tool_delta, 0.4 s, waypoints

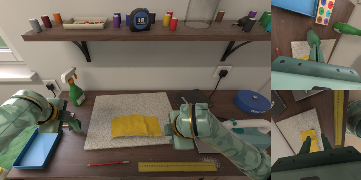R 138 438 231, -1 94 33, 2 33 -94, 35. L -270 421 289, 0 89 46, 1 -46 89, 2. Base. Head 0 42. Camera 1366, 0 67 74, 100 0 0

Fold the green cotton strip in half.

R500501500 L500475504503500500498 B500500500 E499500
